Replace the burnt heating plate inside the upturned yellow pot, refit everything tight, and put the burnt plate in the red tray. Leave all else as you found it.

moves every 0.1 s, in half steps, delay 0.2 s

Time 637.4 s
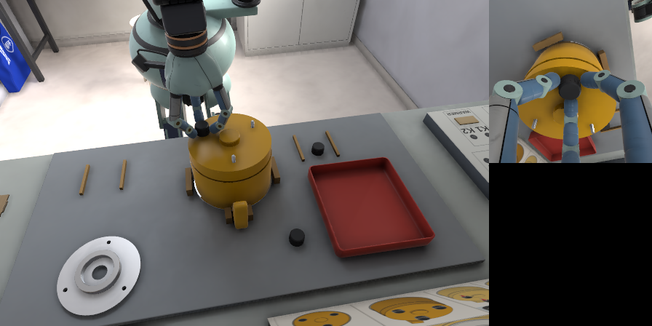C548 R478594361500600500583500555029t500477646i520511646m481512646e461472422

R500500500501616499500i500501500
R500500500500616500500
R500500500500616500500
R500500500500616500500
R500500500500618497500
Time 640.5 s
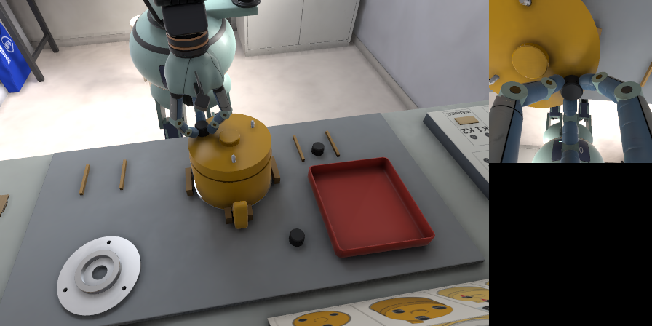C548 R478594361500600500400500498020t500483646i516509646m484508646e461472422

R500498500500384500500
R499498499500386500500m514494493
R500498497500386500500
R501498499500386500500
R501498499499384501500
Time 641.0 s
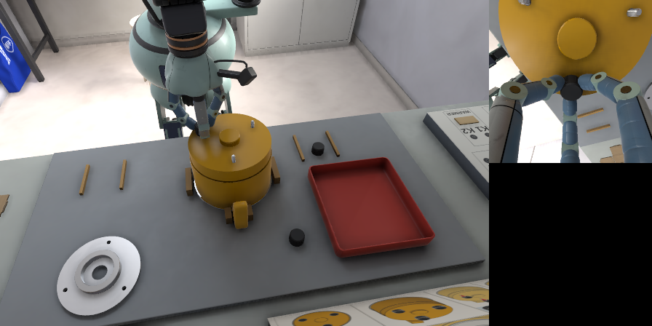C548 R478594361500600501446500416020t500484646i516509646m484508646e461472422

R501498499499384501500
R501498499500386500500
R501498499500384500500i488493494m515495493
R503500497500384500500
R504498499500386500500
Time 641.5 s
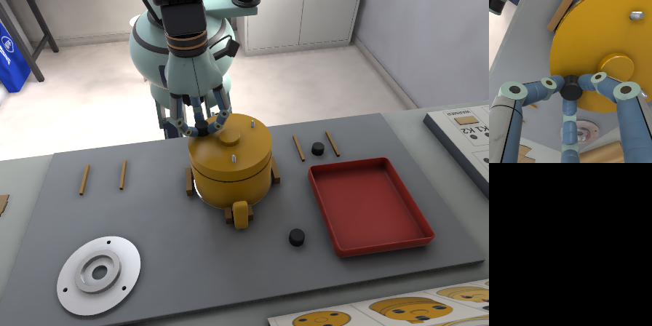C548 R478594361500600500560500420020t500483646i516509646m484508646e461472422

R503498500500386500500
R503500500500386500500
R503500500499384501500
R503500500499384501500
R503498500500386500500
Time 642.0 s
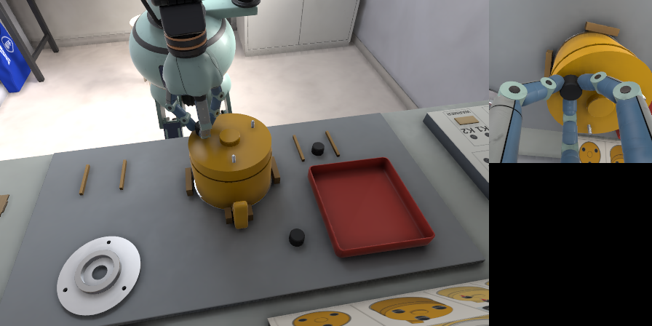C548 R478594360500600500600500506020t500483646i516509646m484508646e461472422

R503498500501386501500i488494494m515496493
R501498501499386501500
R501498501500386500500
R501498501500392500500
R501498501500406500500
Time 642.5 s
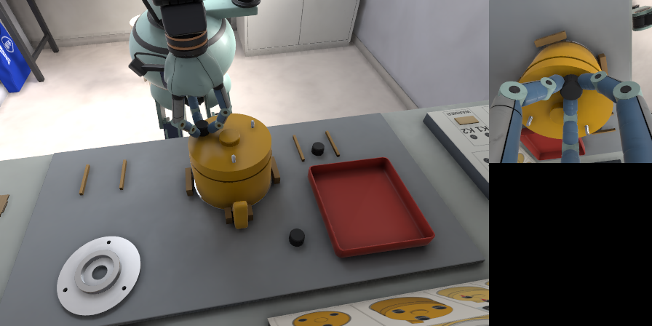C548 R478594360500600500531500595020t500483646i517509646m485509646e461472422

R501498501500442500500
R501500501500480500500i486495494m514495494
Rt500508497i488496495m511496495
Rt500506497i490497496m509497496
Rt500505498i492497497m508498497
